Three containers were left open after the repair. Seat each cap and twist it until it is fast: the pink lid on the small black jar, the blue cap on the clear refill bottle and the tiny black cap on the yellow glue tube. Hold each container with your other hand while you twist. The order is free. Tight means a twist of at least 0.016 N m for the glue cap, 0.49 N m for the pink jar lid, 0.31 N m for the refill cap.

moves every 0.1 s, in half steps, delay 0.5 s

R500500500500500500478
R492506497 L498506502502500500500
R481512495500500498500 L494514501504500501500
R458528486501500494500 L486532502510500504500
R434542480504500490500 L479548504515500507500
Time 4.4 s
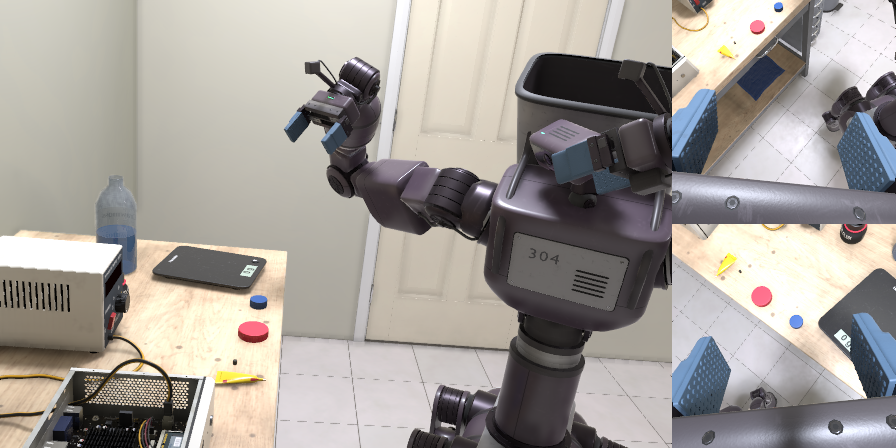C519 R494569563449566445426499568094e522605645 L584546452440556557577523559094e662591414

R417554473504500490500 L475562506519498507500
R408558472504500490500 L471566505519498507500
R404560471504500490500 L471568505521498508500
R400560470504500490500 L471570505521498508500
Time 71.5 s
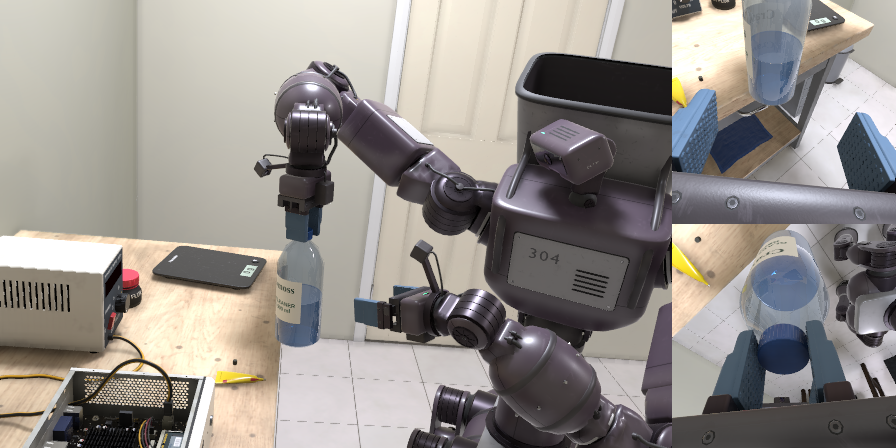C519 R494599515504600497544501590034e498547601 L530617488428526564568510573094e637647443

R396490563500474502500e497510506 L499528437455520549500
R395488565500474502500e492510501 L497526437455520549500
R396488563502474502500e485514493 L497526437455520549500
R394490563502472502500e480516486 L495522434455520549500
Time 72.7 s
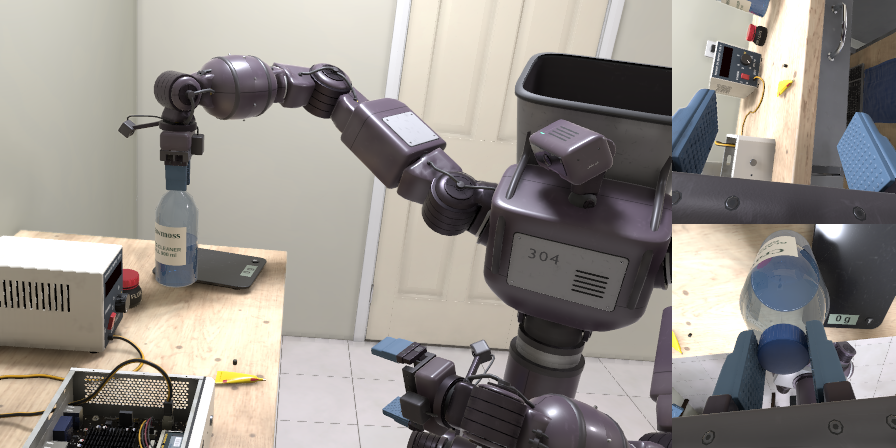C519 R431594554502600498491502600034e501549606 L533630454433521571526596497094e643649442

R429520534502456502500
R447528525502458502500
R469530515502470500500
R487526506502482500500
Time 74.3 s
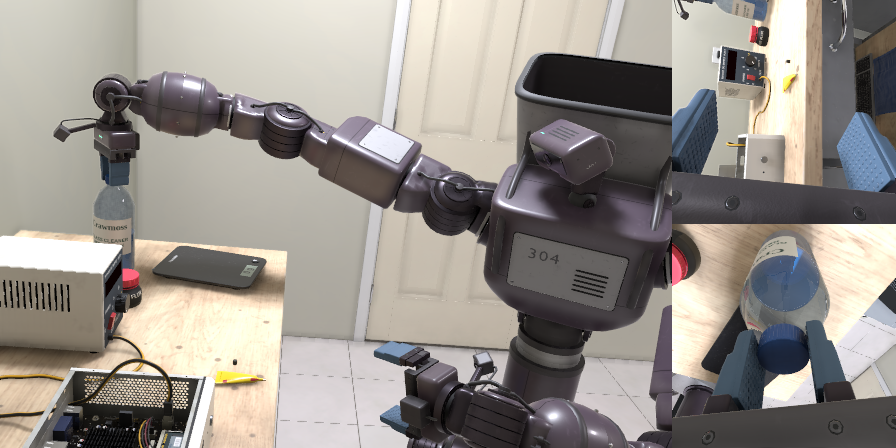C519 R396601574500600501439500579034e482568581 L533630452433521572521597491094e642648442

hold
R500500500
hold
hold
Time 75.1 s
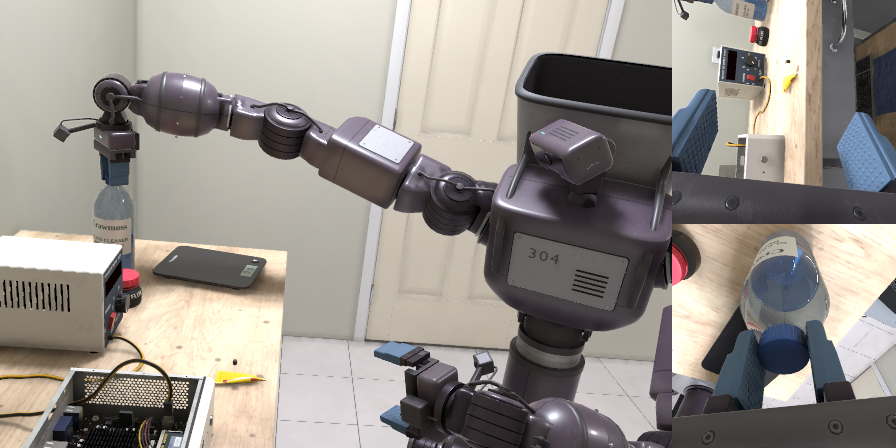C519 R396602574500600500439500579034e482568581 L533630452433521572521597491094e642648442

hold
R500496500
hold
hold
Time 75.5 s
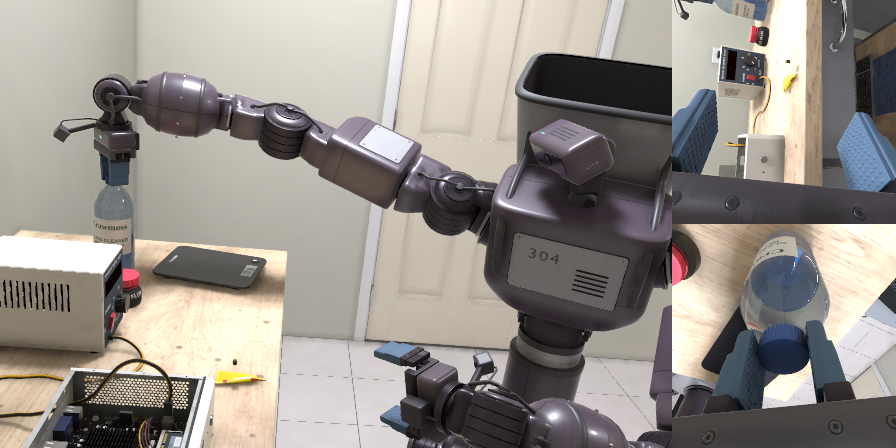C519 R396602574500600501439500579034e482568581 L533630452433521572521597491094e642648442

hold
hold
R502500500500500500520
hold
hold
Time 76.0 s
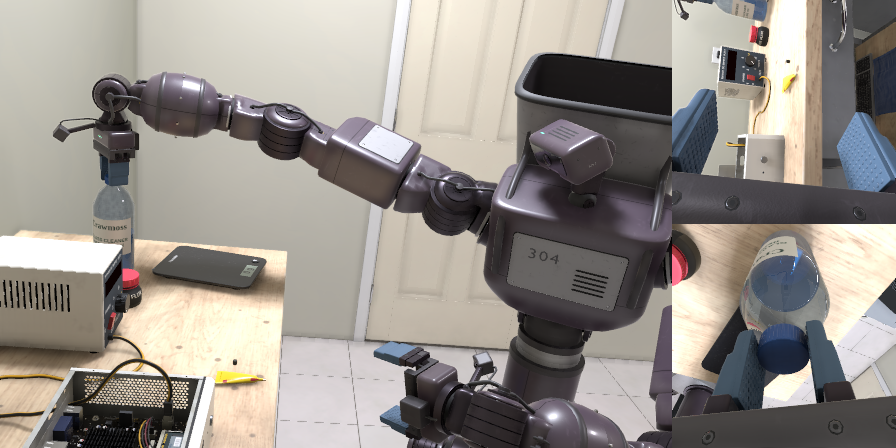C519 R396602574500600501439500579034e481568581 L533630452433521572521597491094e642648442

hold
hold
hold
hold
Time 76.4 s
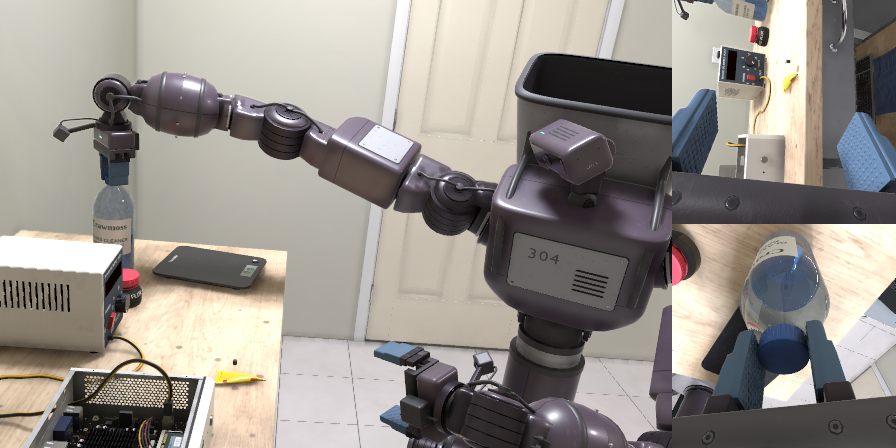C519 R396601574500600500439500579037e482568581 L533630452433521572521597491094e642648442

hold
R500492500
R501484496500502502500
R504476478499506506500
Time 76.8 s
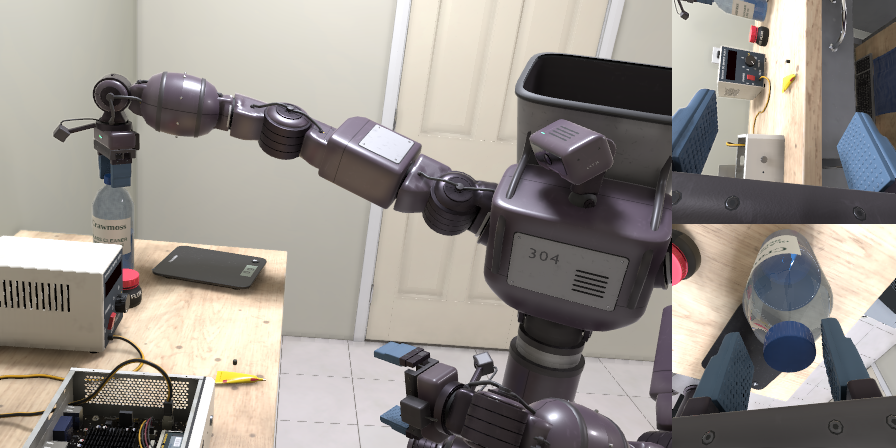C519 R396602574500600501439500579054e482568581 L533630452433521572521597491094e642648442

R508472455501512508500
R517482426502518511500
R526500401502520513500
R535518390500518512500
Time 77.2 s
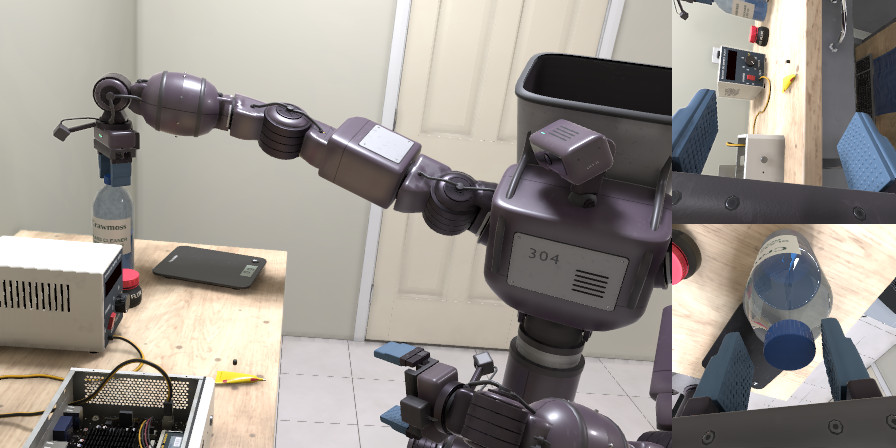C519 R396601574500600500439500579054e482568581 L533630452433521572521597491094e642648442

R542526390498516510500
R548530391498514510500
R551532393497514508500
R557534396497512508500
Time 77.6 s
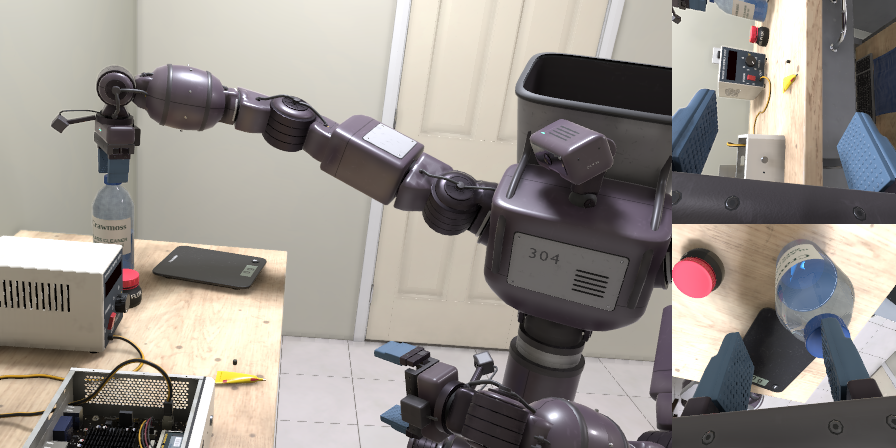C519 R399597563494600502446495584054e483564584 L533630452433521572521597491094e642648442

R560536399497512508500
R564538402499510508500
R568538404497510508500
R573540409497510506500
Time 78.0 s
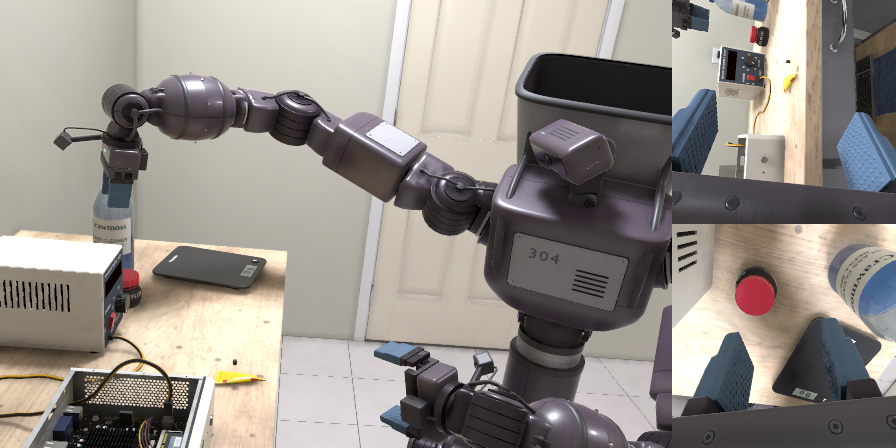C519 R407602541486599503456492590054e485562587 L533630452433521572521597491094e642648442

R578540414497512506500
R582540417497512506500
R583542419497510508500
R586542424495510507500
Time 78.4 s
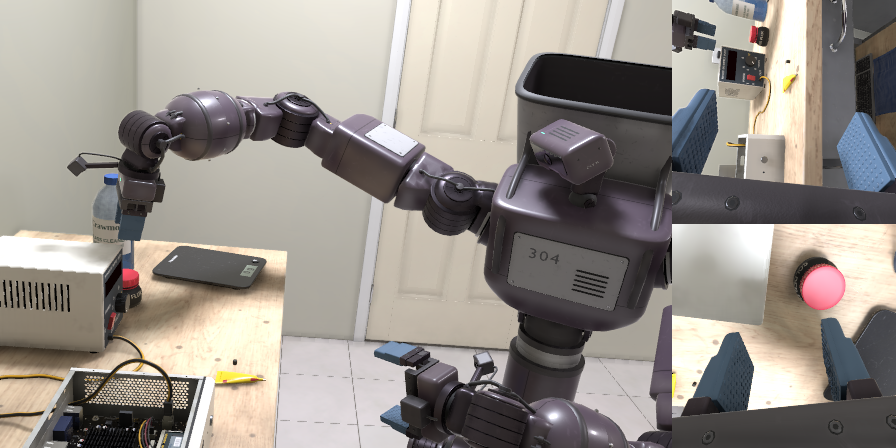C519 R419609521481598502464491593054e485563586 L533630452433521572521597491094e642648442

R590542428495510507500e488520465
R593542433495512507500
R595544435495512507500
R597548442495514507500
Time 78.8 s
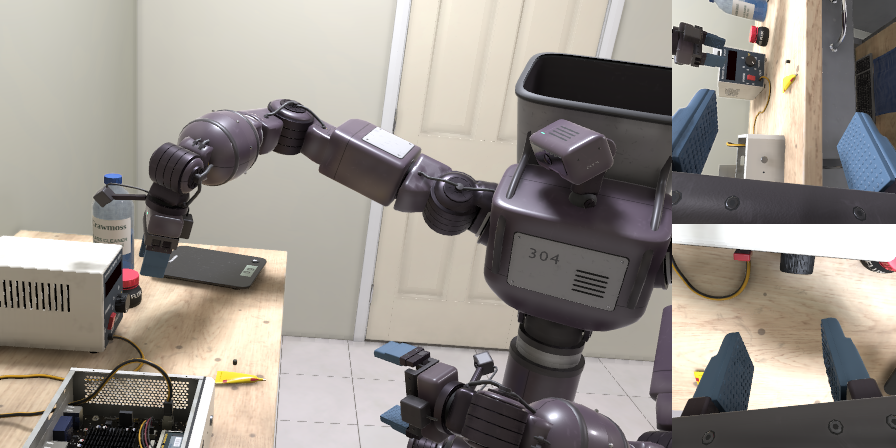C519 R435617504477597502472491596054e482566581 L533630452433521572521597491094e642648442

R598548448494514509500
R591550457492516511500
R577550465490516510500
R552540479490514508500
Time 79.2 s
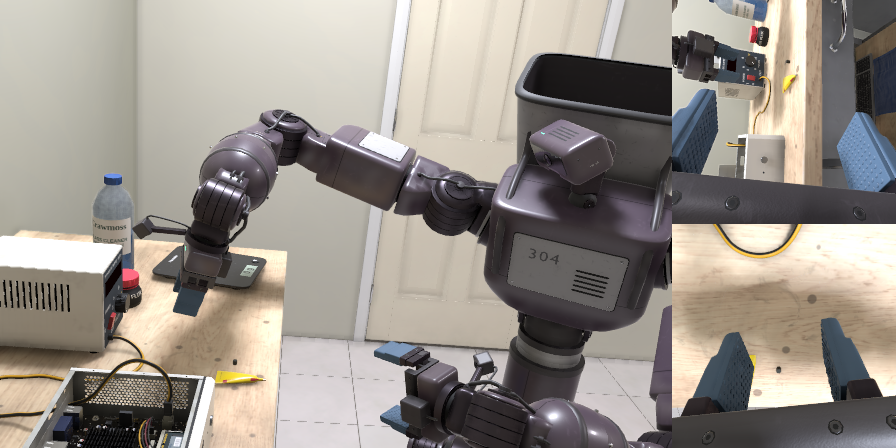C519 R453626490471596501480493598054e480570575 L533630452433521572521597491094e642648442

R533526487493510507500
R513512496
R504506499
hold
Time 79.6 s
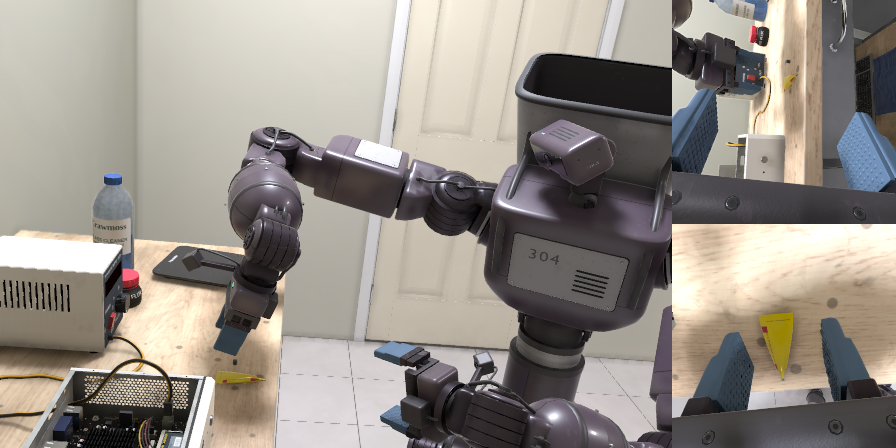C519 R471635480464593500490497599054e477578565 L533630452433521572521597491094e642648441

hold
hold
R504504501501500492482
R508510501501502482500e502490502
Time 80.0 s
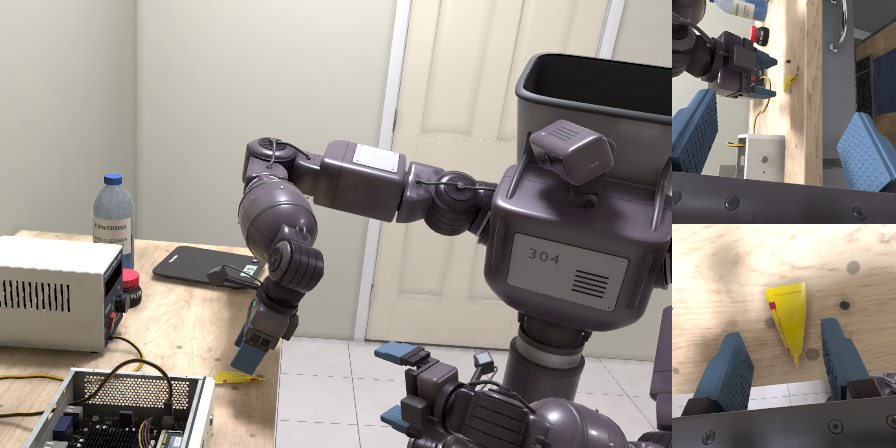C519 R477640477461592498496500600054e476582561 L533630452433521572521597491094e642648441

R515518505502502468500e501494506
R521524506501500458500e500498510
R523534506502500454500
R518532503501500458500
R511528504501500470500
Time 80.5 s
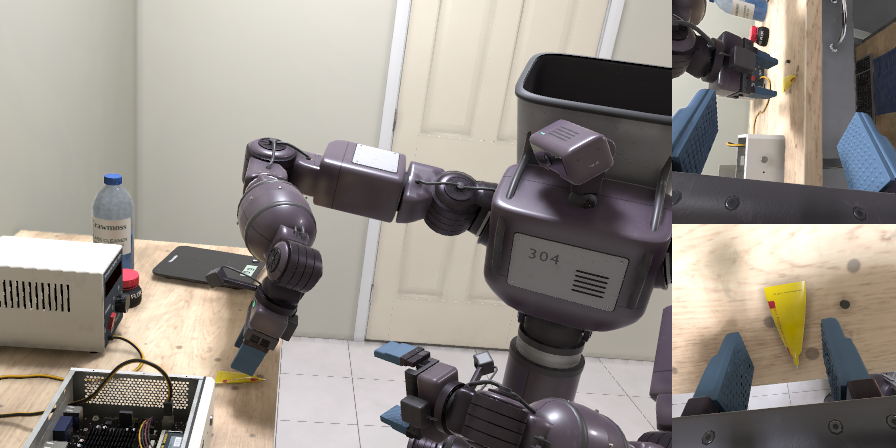C519 R478641477464593499496500600054e476582561 L533630452433521572521597491094e642648442

R506524503501500484500
R502522500
R500514498500500498500
hold
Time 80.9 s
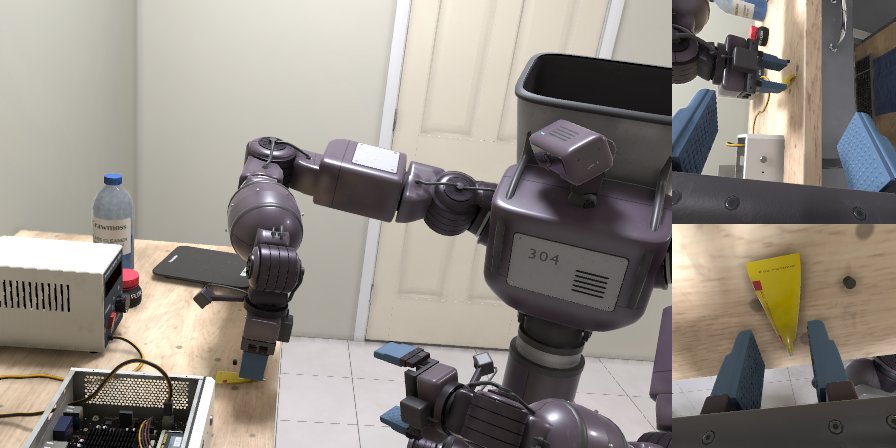C519 R481646478491600500497500600036e476582562 L533630452433521572521597491094e642648442

hold
hold
hold
R500500500500500500481
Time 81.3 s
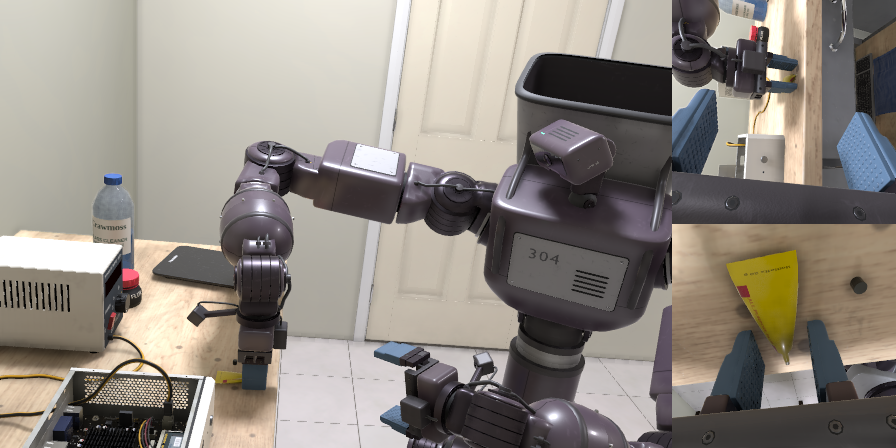C519 R483651478502600500497500600036e476584562 L533630452433521572521597491094e642648442

hold
hold
hold
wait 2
R500500500500500500497
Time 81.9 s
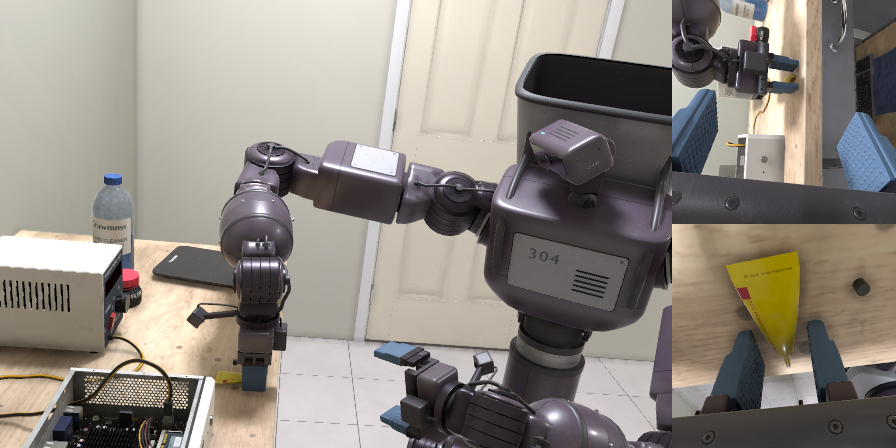C519 R483651478502600500496500600036e476585562 L533630452433521572521597491094e642648442

hold
hold
hold
R500492500500498500500 L500500500500500500460
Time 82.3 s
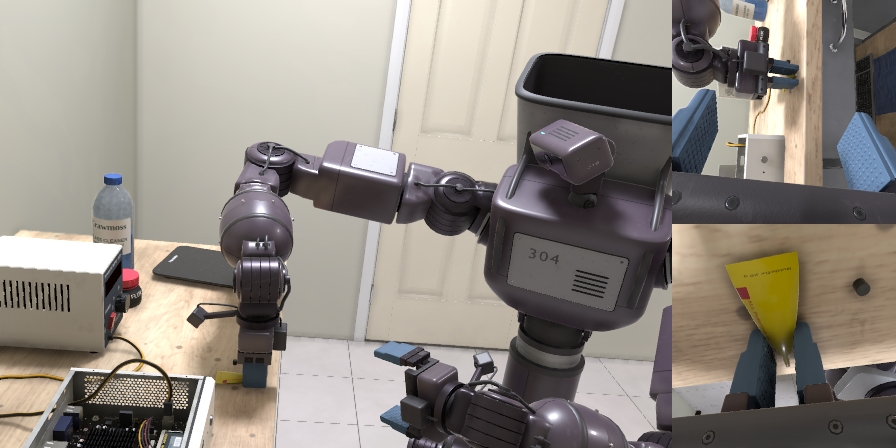C519 R483651478502600500496500600017e476585562 L533630452433521572521597491094e642648442

R502484500500494500500 L500500500500500500460
R504470501498478500500 L500500500500500500460
R506466499496456497500
R513466496495432495500
R519476495493414495500 L500500500500500500460
R529484495491404494500 L500500500500500500469
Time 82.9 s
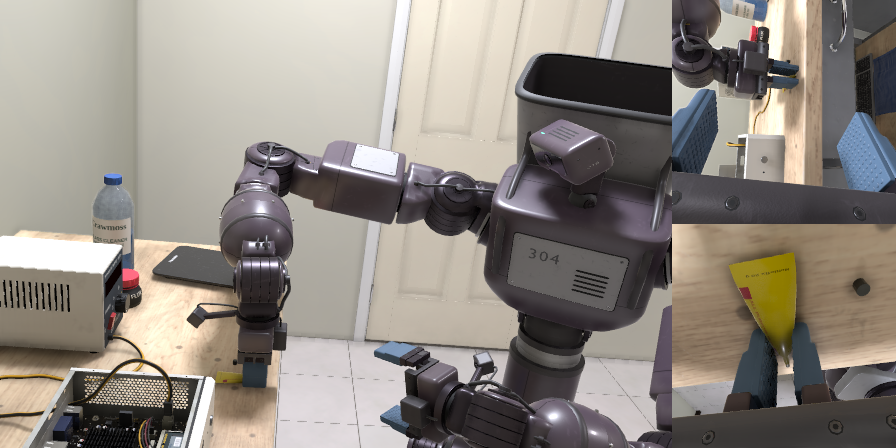C519 R483651478502600500496500600015e476585562 L533630452433521572521597491094e642648442

R536488494489400494500 L500500500
R543492495489400496500 L498502502
R550494494487400496500e500496498 L495504505
R553494497486400498500 L484508520
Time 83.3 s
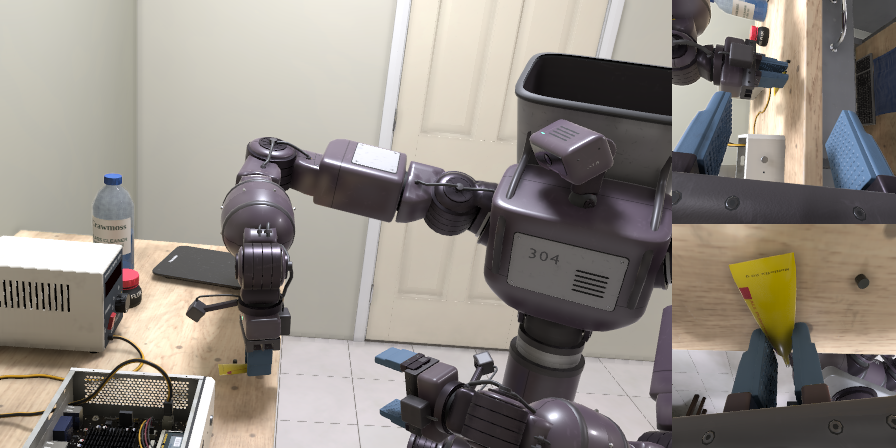C519 R484645478504600499469502595015e476582563 L533630452433521572521597491067e642648442

R555490498484400497500 L474512530
R555490499482400497500 L463520540
R553490497482402497500 L460520542
R549488498482408499500 L463516540
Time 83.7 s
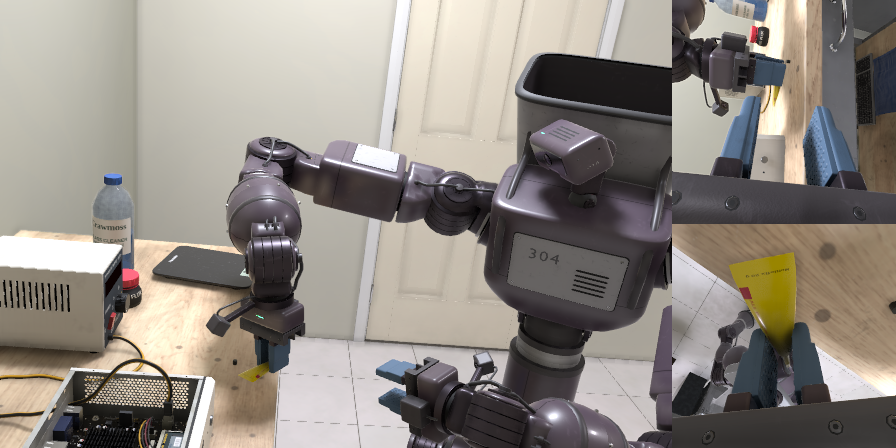C519 R491642477509600497417509555015e476583563 L533630452433521572521597491036e642648442

R543488499482420499500 L470510533
R528492501488442500500 L475510528
R516494499492464501500 L477508524
R506498499496484499500 L478506523
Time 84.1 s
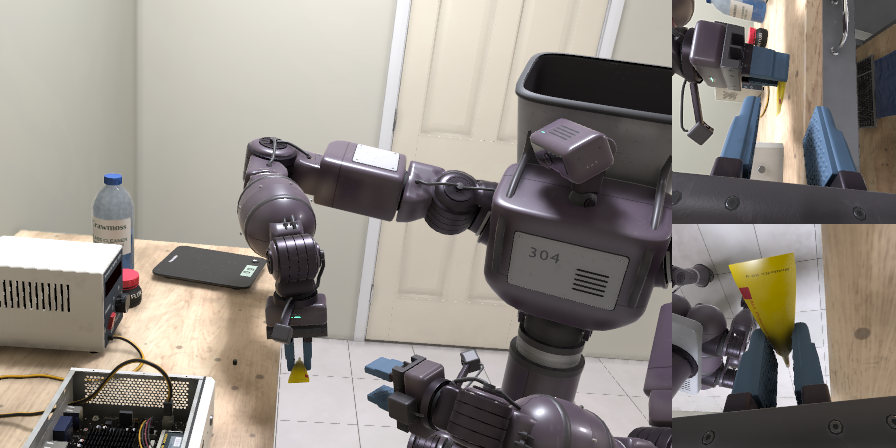C519 R502641477514599494402513488015e476582562 L528633457433521572521597491036e639649444

L480504521
R500500500500500500500 L485506518
L490506510
hold
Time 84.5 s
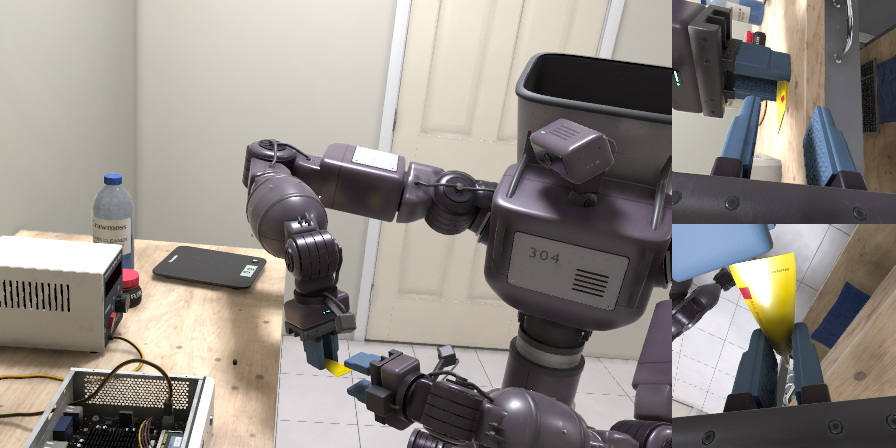C519 R510639476518598492423509437015e476583562 L522635464433521572521597491036e634649448

hold
hold
hold
L500500502
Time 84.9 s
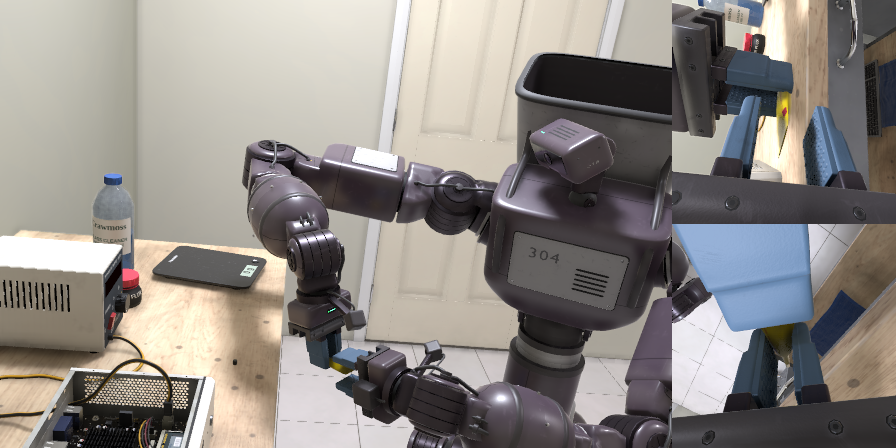C519 R511638476519598492428508431015e476584562 L518637469433521572521597491036e631649450

L497500506498502500500
L494500511
L492498513
L494500511498500500500
L495500507
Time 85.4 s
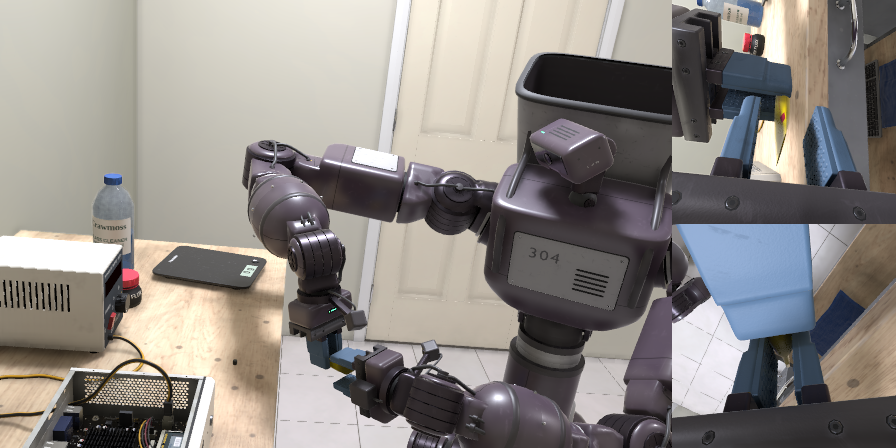C519 R511638476519598492428508431015e476584562 L517637469433521572521597491036e630649451

L497500504498500500500
hold
hold
hold
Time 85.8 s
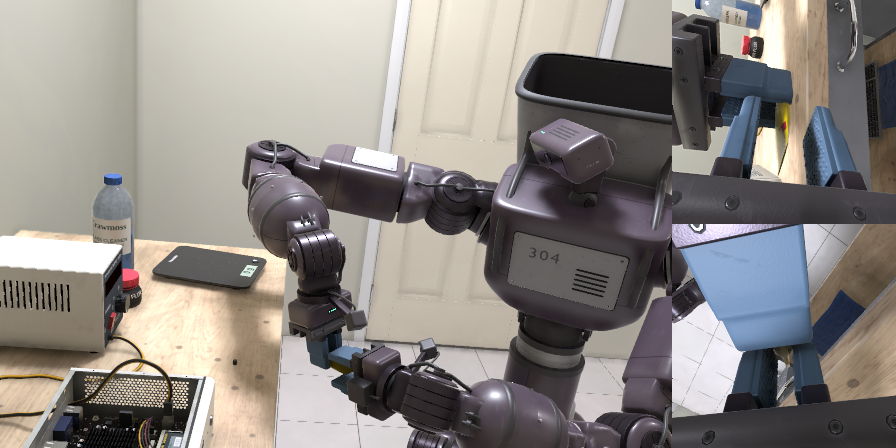C519 R511638476519598492428508431015e476584562 L516637471434522572521597490036e629648451

L500500500500500500474
hold
hold
hold
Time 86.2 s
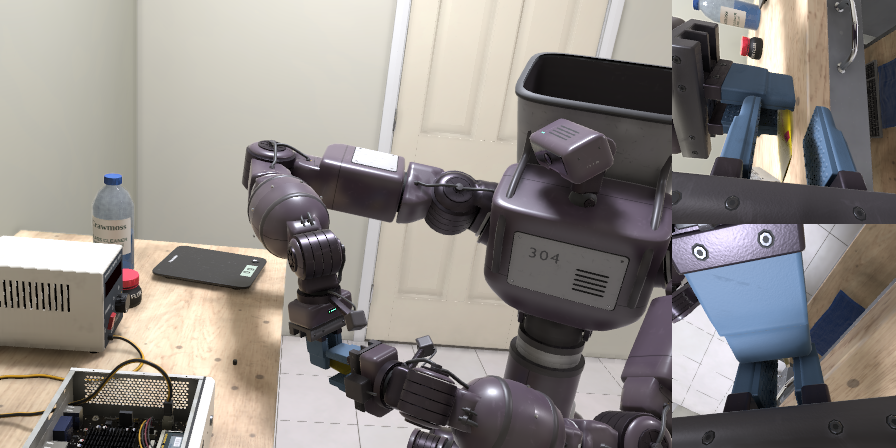C519 R511638476519598492428508431015e476584562 L515637472434523572521597489036e629648451

hold
L500498500
hold
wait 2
R500502500500500500521
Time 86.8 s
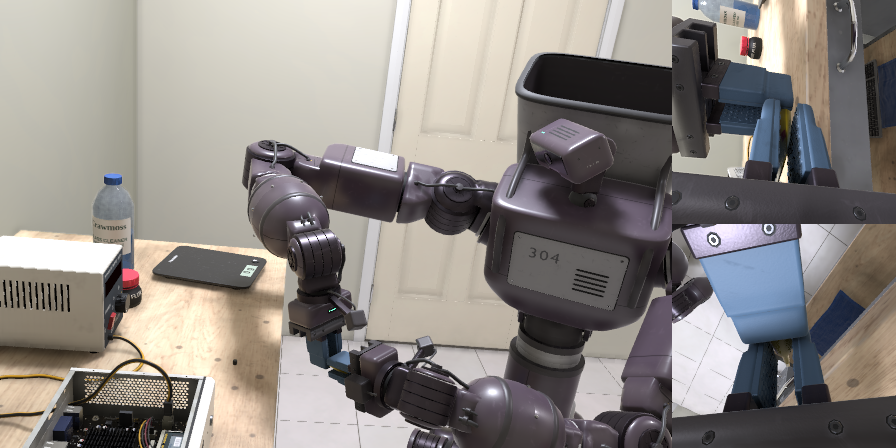C519 R511638476519598492428508431015e476584562 L515637472434523572521597489010e629648451

hold
hold
hold
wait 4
R498492502
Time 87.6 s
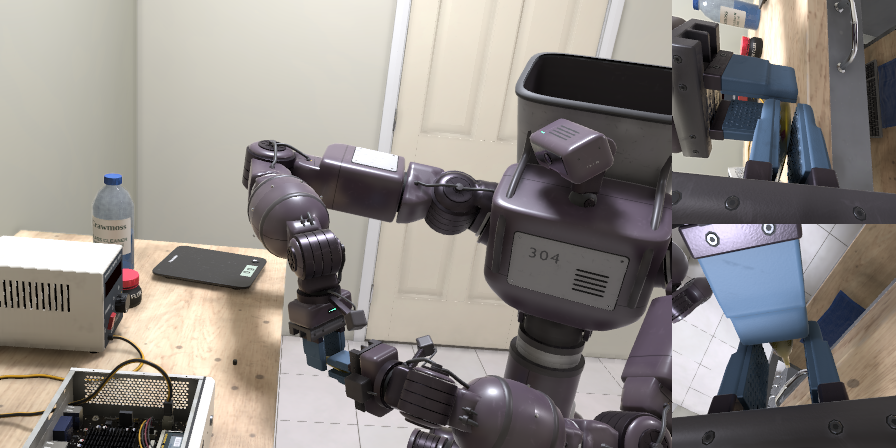C519 R511638476519598492428508431036e476584562 L515637472434523572521597489010e629648451

R491484503500496502500
R474478508499490506500 L502500498
R453482514498482510500 L505498495502498502500
R427498522498474514500 L519496483509494508500
R408514528497468516500 L536492468516488515500
R395522532501466516500 L556490445526482523500
R390520538503466515500e507476530 L567484431533478530500
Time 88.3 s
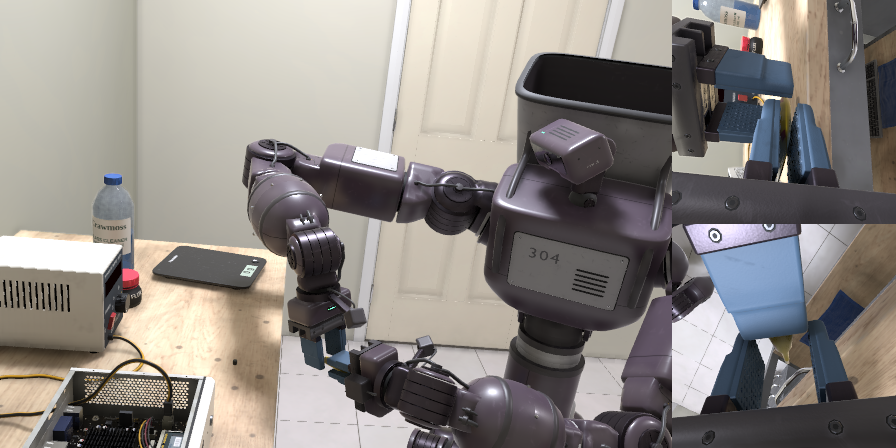C519 R510637476518598492428508431036e476583562 L515637472434523572521597489010e629648451

R400518537505466515500 L569484421535476533500
R415516534506466513500 L560484421533476532500
R443514525506472511500 L544486437524482525500
R467514516505482507500 L526492458518490515500
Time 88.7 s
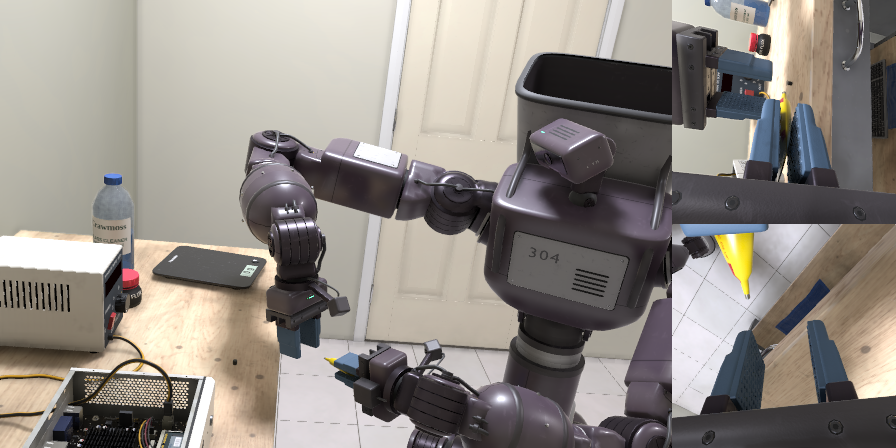C519 R497636480511599493441501420036e477579568 L519636469430516570517598495010e633652452

R487510506 L512494480509496508500
hold
R500500500 L500500500
hold
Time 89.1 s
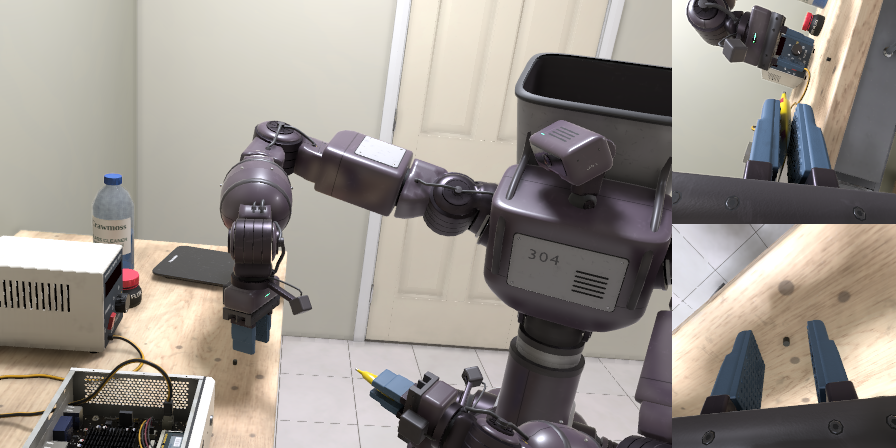C519 R478640487503600498461499408036e478576573 L532633454420486558495598518010e646665458

hold
R500500500500498500500
R500500500500498500488
R500506502
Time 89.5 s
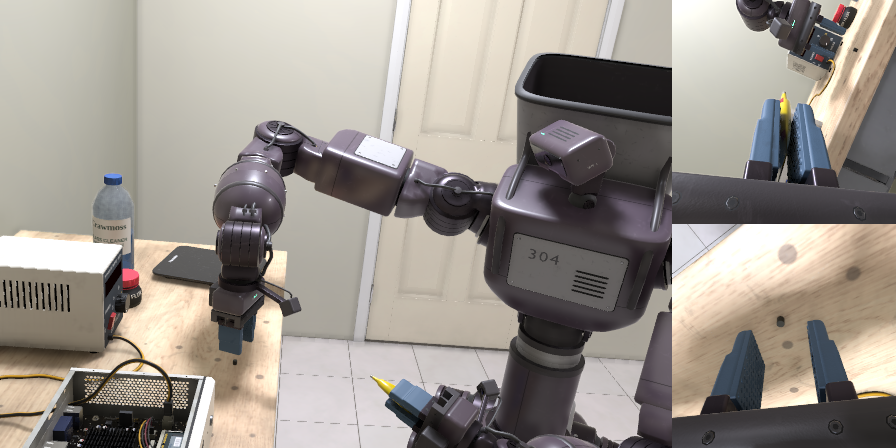C519 R473642490500600500469500405036e478576573 L536632449419475553487596525010e647668461

R500514502
R499528504
R499534504
R497536504
R497530504
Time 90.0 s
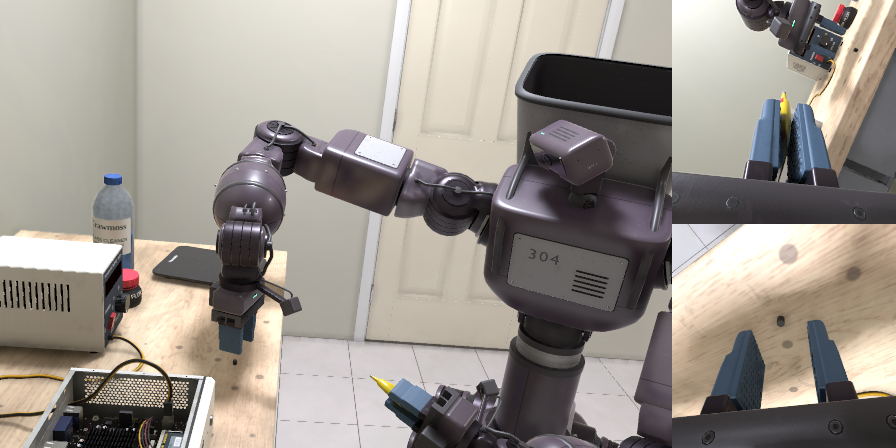C519 R473641490500600500469500405036e478576573 L535632449419475553487596525010e647668461

R500522502
R500514500
hold
R500502500
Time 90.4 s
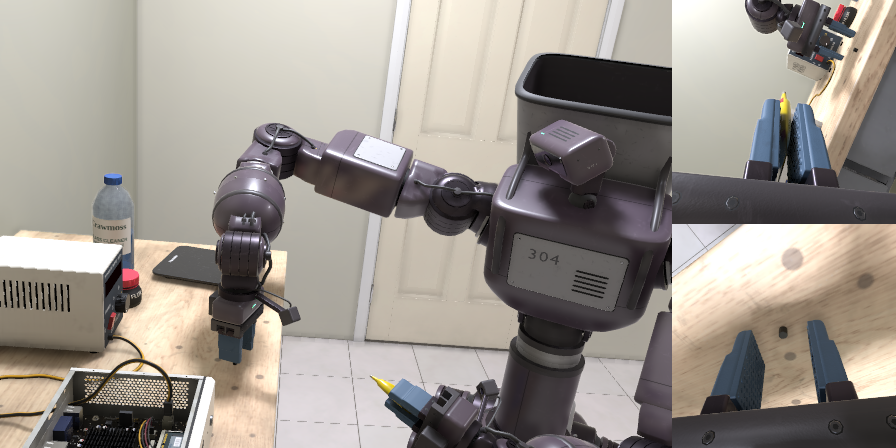C519 R473647490500600500469500405031e478577573 L535632449419475553487596525010e647668461

hold
hold
hold
R500500500500500500482
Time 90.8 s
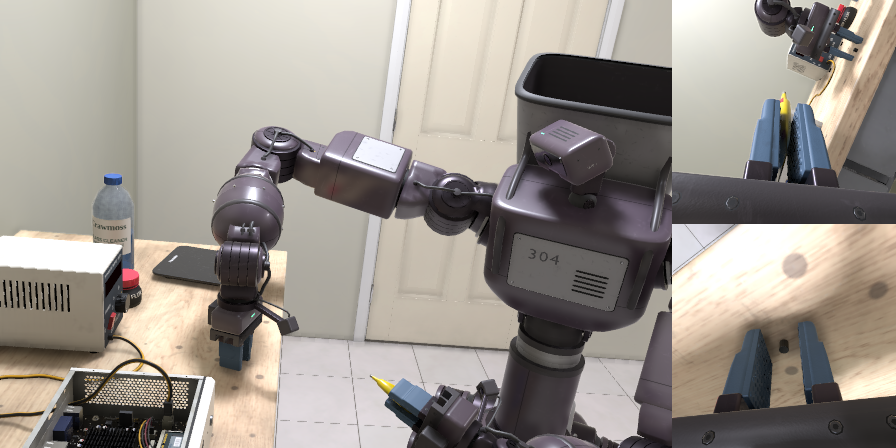C519 R473651491500600500469500405024e478579573 L535632449419475553487596525010e647668461

hold
hold
hold
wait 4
R500492500
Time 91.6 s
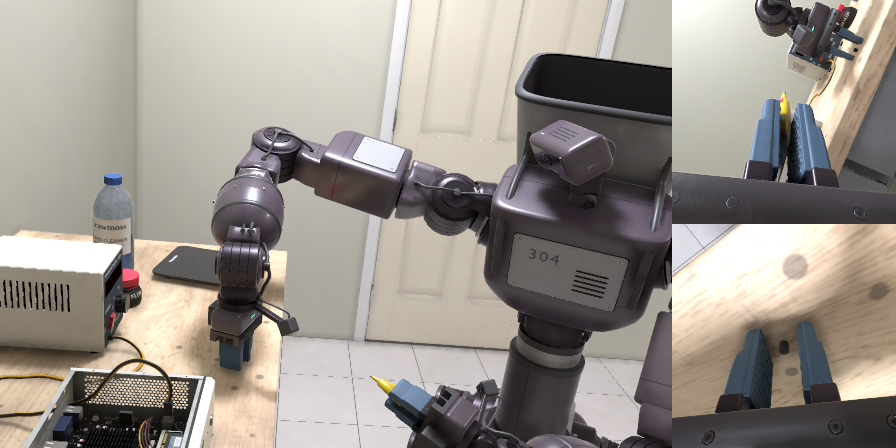C519 R473651491500600500469500405016e478579573 L535632449419475553487596525010e647668461

R502482498497498495500
R507466493490490488500
R515460486483480479500 L502500502
R529458473471468467500 L504500503
R546462457463460459500 L504502503
R565464444455456458500 L502500502
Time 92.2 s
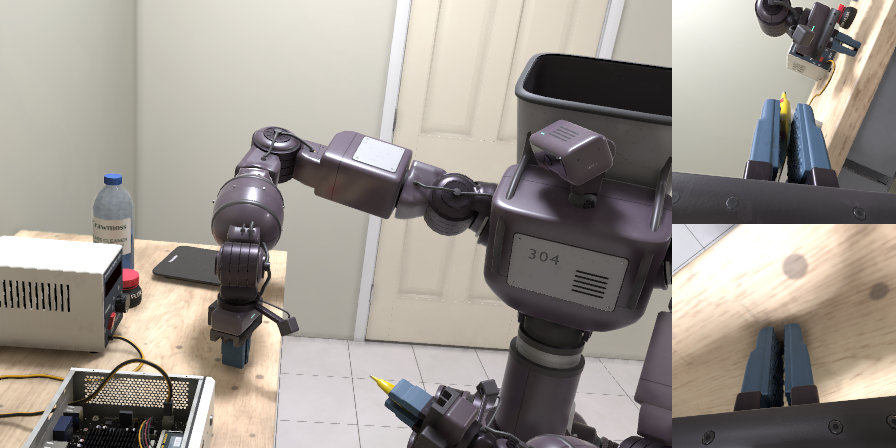C519 R473651491500600500469500405006e478579573 L535632449419475553487596525010e647668461

R578464437450456459500
R591464433444458460500
R599462432441462463500e493530481
R605464435439466465500e493534481
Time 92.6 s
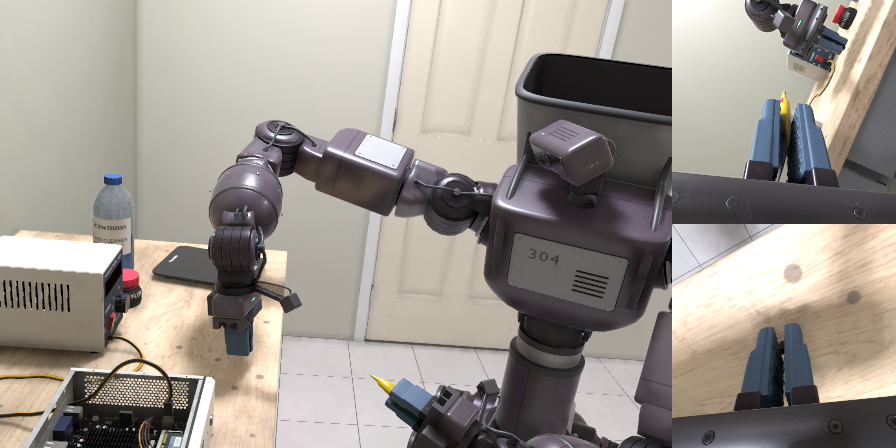C519 R476643488514598490481493402006e479576575 L536632449419475553487596525010e647668461

R604464441437468467500e493550481
R596470450435472468500e493568481
R587474456434476470500
R571484464445484476500
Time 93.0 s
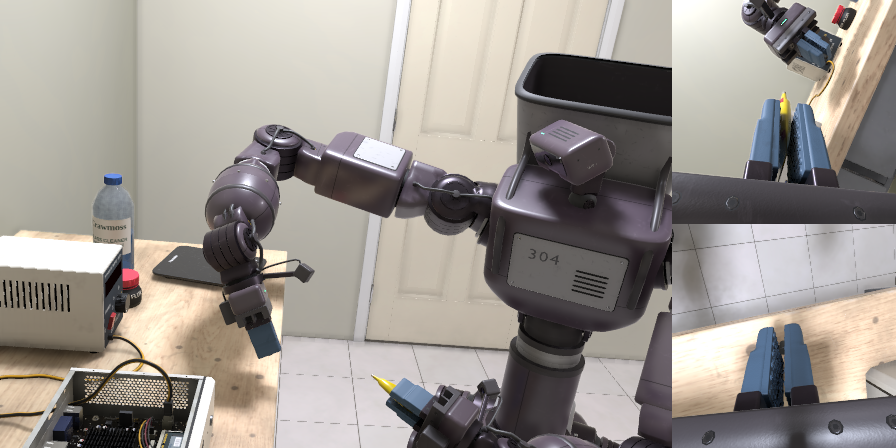C519 R490636476547582468504462408006e478579574 L536632449419475553487596525010e648668462

R554490471458490483500
R534496482475496490500e506564489
R520502489489498496500e505544495
hold
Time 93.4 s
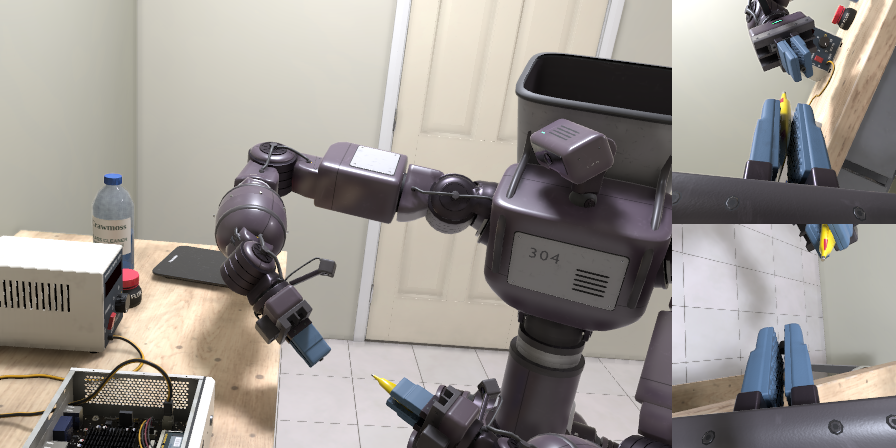C519 R511629464572551453510426434006e477588570 L536632449419475553487596525010e648668462

hold
hold
hold
R505502497
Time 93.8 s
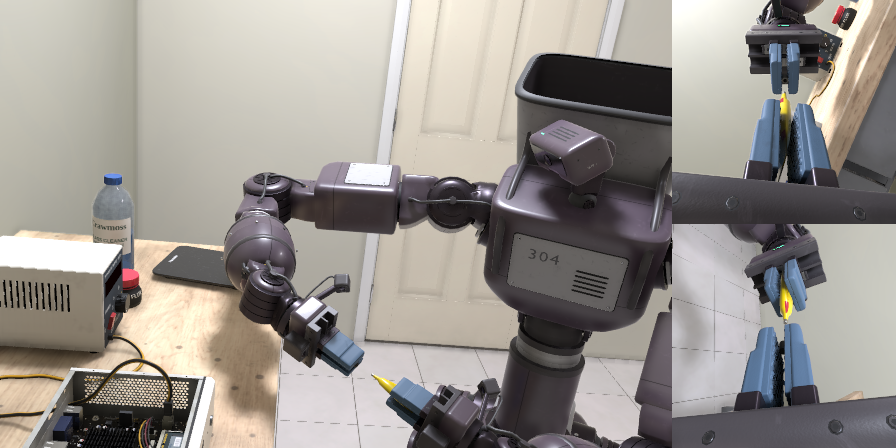C519 R522627458581526448504408460006e477603567 L536632449419475553487596525010e648668462

R509504494498502500500
R514504492498504500500
R516504491498506500500
R514504490
R512504492
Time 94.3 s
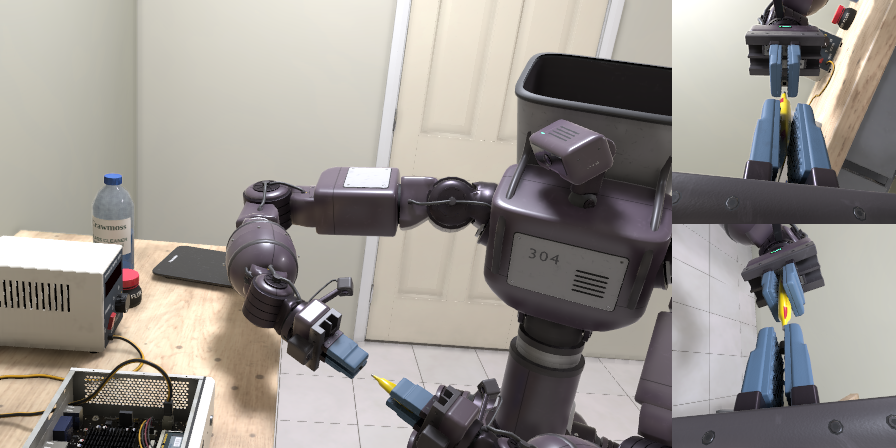C519 R523627457581525448504408461006e477606567 L536632449419475553487596525010e648668462

hold
R504500499
hold
hold
